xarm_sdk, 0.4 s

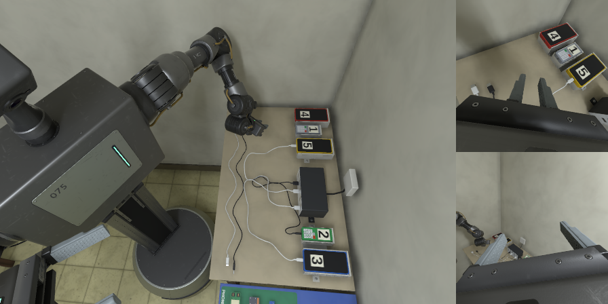R 388 -67 746, 36 93 -7, 86 -30 41, 110. L 186 625 134, 10 71 -70, 99 -14 1, 27. Base. Camera 569 10 1104, -37 36 -86, 78 62 -7
right.set_servo_cartesian([388.5, -66.6, 746.3, 99.6, -65.6, 150.1])
right.set_gripper_position(850)
left.set_servo_cartesian([185.7, 624.9, 133.9, 179.5, -45.8, 82.6])
left.set_gripper_position(207)
base.move(0.0, 0.0, 0.0)

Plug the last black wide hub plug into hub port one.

right.set_servo_cartesian([389.0, -67.0, 746.1, 99.6, -65.6, 150.0])
left.set_servo_cartesian([148.1, 614.3, 120.4, 179.3, -44.0, 95.9])
base.move(-0.1, 0.0, 0.0)
